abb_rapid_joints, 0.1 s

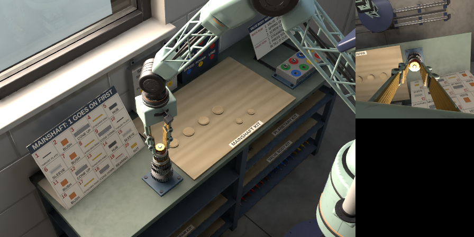R joints -39 36 105 0 38 -124, 612 469 220, 0 0 -100, 28 96 0, 42. Torso joints 153. Camera -238 1136 1531, 50 -45 -74, -68 -73 -2
MoveAbsJ [-39.0,36.3,105.4,-0.4,38.5,-124.4], vmax, fine, tool0;
g_MoveTo 41.8;
Set_torso [153.4];

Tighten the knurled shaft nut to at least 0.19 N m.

MoveAbsJ [-39.0,36.2,105.4,-0.4,38.4,-127.9], vmax, fine, tool0;
